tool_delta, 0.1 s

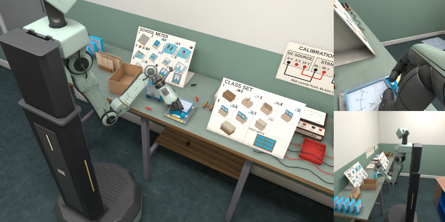R 105 1084 1203, 51 85 12, 30 -4 -95, 8, tips 22 37 129, 24 76 131, 8 52 88, -14 48 78. Base. Camera 1947, 2 68 73, 100 -2 0

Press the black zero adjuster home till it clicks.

R500500500500500500497t500503500i500496500m500500501r500500502
